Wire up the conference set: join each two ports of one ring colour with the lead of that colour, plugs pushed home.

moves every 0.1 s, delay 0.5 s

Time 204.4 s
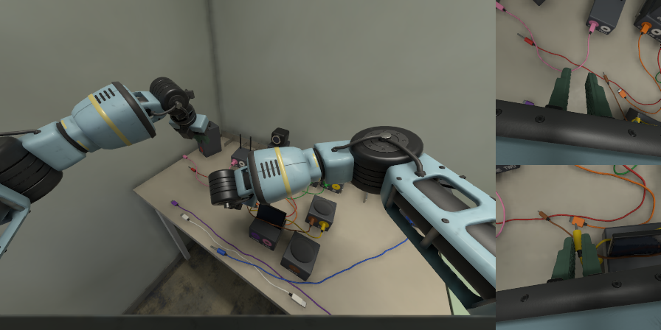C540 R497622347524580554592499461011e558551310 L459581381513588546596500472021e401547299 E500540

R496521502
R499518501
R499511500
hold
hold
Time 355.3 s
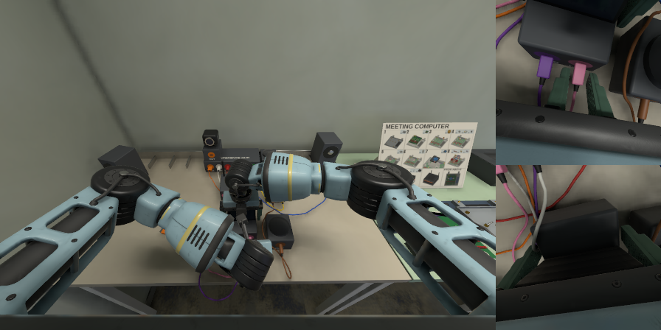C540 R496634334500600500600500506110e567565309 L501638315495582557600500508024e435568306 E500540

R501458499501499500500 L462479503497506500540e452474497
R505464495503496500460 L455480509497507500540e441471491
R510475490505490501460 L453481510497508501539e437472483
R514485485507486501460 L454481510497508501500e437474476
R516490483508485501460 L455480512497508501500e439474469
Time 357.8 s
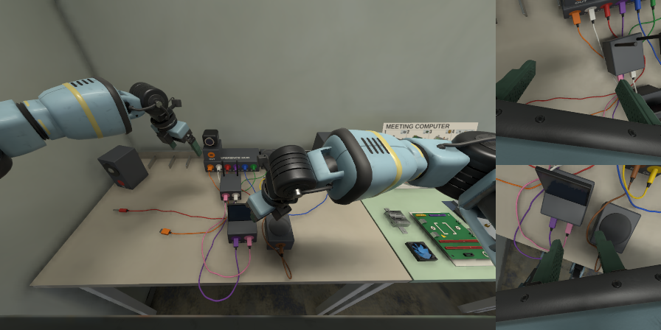C540 R511601317483595525583500556044e597545304 L442586380513595528591500458110e399534297 E500540

L496497512
L498499505
L498499502501500501500
hold
L499500500
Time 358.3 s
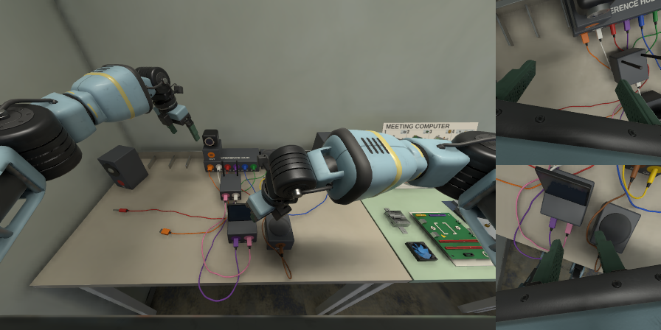C540 R511601317483595525583500556044e597545304 L438580394513596524589499454110e421536305 E500540

hold
hold
R500500501
hold
hold
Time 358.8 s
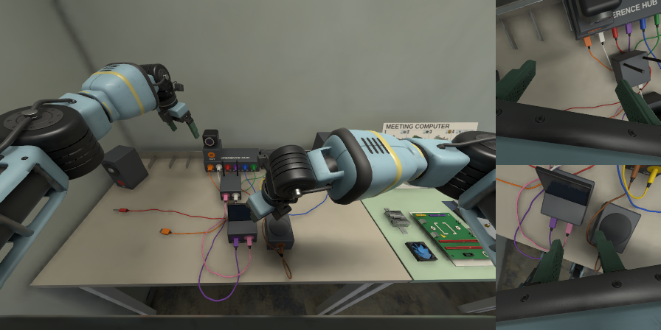C540 R511601317483595525583500556044e597546304 L438580396513596525588500453110e424537306 E500540

hold
B502502502
B505507505
B509514510
B513520515
B516526519
B519530522
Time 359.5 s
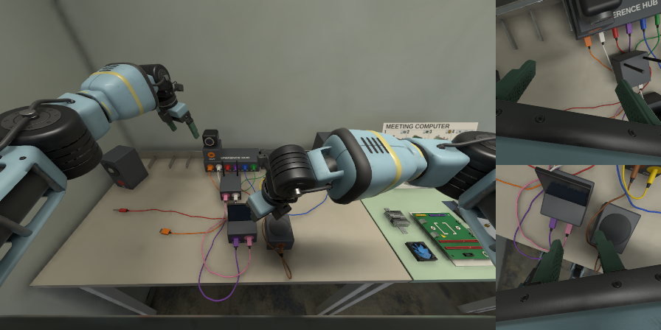C540 R511600318483595525583500556044e597546304 L437580396513596525588500453110e423537306 E500540

B521533525
B523535526
B523536527
B523535526
B521533525
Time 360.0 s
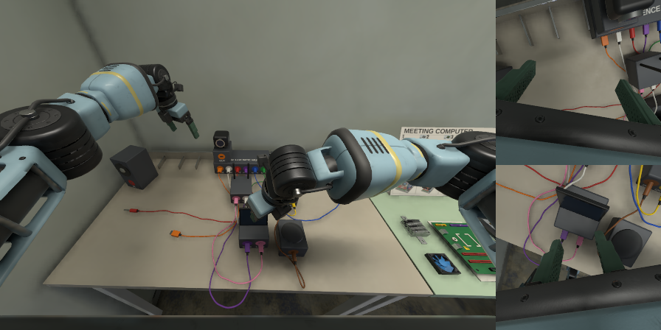C540 R511601317483595525583500556044e597546304 L437580396512596525589500453110e423537306 E500540

B519530523
B517526520
B514521516
B510515511
B505508506
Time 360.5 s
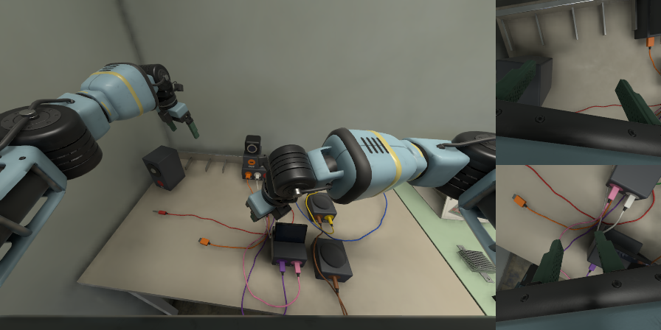C540 R511601317483596525583500556044e595545306 L438580396513596525588500453110e421537306 E500540

hold
hold
hold
hold
R499500501
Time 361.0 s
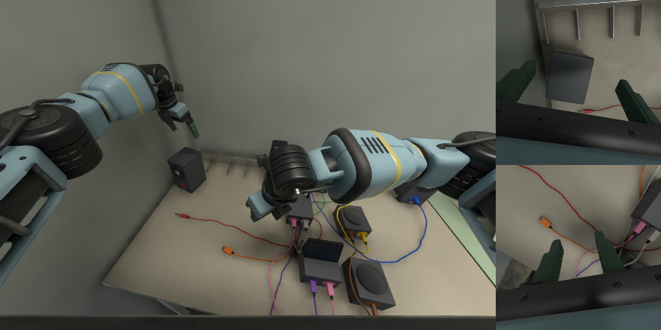C540 R511601317484596524583500556044e598545304 L438580396513596524588500453110e424537306 E500540

hold
hold
hold
hold
hold
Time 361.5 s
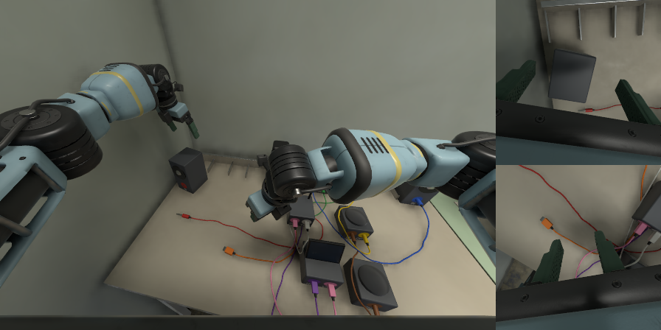C540 R511601317483595525583500556044e597546304 L438580396513596525588500453110e424537306 E500540

R487505505502496501500
R473510511504492503500
R461516516505489504500
R454518519505487505500
R451519519506485505500
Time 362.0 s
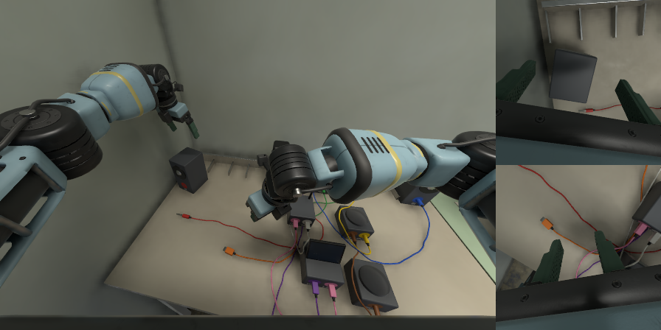C540 R511600318483595525583500556044e597545304 L438580396513596525588500453110e424537306 E500540

R451519519506485506500e468515506
R451519519506485507500e468515504
R450519519506485507500e468517503
R450519519505485507500
R450519519504486507500
